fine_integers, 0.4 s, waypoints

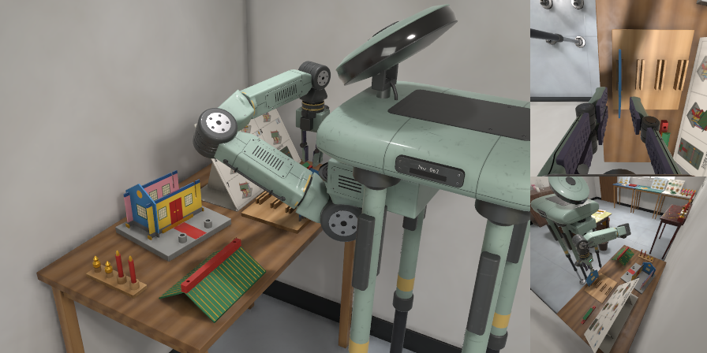R 462 -247 203, 0 0 -100, 100 5 0, 28. Base. Camera -272 1043 893, 51 -73 -45, -82 -57 -1
46180,-24653,20270,-21647,-22763,-14,2805,0,0,0

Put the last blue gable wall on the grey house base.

46347,-24617,13819,-21641,-22763,-6,1604,-11,3,0
